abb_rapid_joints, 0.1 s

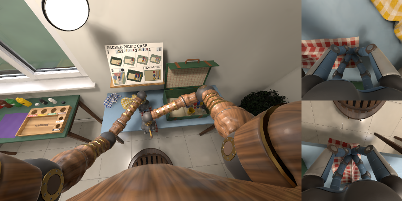R joints 29 60 -131 107 46 -67 47, 396 -27 32, 0 0 -100, 61 79 0, 6, tips 0 -13 174, 11 -3 173, -1 13 174, -12 1 174. L joints 12 20 -51 79 14 -89 -89, 615 2 32, 5 0 -100, 61 80 3, 5, tips 0 14 174, 10 3 172, 0 -11 173, -9 -1 172. Torso joints 554. Base. Camera 106 -10 1005, 53 -7 -84, -13 -99 0
T_ROB_R: MoveAbsJ [28.9,60.0,-130.7,107.1,45.6,-67.0,46.9], vmax, fine, tool0;
T_ROB_R: g_MoveTo 6.2;
T_ROB_R: Set_thumb [0.0,-12.9,174.4];
T_ROB_R: Set_index [10.8,-2.6,172.8];
T_ROB_R: Set_middle [-0.8,12.9,173.9];
T_ROB_R: Set_ring [-12.1,0.6,173.5];
T_ROB_L: MoveAbsJ [12.4,20.3,-51.5,79.1,13.7,-89.4,-89.5], vmax, fine, tool0;
T_ROB_L: g_MoveTo 5.0;
T_ROB_L: Set_thumb [0.0,13.6,174.4];
T_ROB_L: Set_index [9.6,3.1,172.4];
T_ROB_L: Set_middle [-0.4,-11.0,172.8];
T_ROB_L: Set_ring [-9.5,-1.1,171.8];
Set_torso [554.2];
Set_base [0.0,0.0,0.0];

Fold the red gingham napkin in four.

T_ROB_R: MoveAbsJ [28.7,59.8,-130.8,106.5,45.6,-66.6,46.3], vmax, fine, tool0;
T_ROB_R: g_MoveTo 0.0;
T_ROB_R: Set_thumb [0.0,8.1,159.0];
T_ROB_R: Set_index [-18.2,-0.3,149.4];
T_ROB_R: Set_middle [-0.1,-18.5,148.8];
T_ROB_R: Set_ring [19.4,0.0,148.8];
T_ROB_L: MoveAbsJ [12.5,20.1,-51.5,78.8,13.5,-89.0,-89.7], vmax, fine, tool0;
T_ROB_L: g_MoveTo 0.0;
T_ROB_L: Set_thumb [0.0,-7.6,159.3];
T_ROB_L: Set_index [-18.3,0.3,148.9];
T_ROB_L: Set_middle [-0.4,18.7,149.7];
T_ROB_L: Set_ring [17.8,0.2,150.1];
Set_base [-0.1,0.1,0.0];
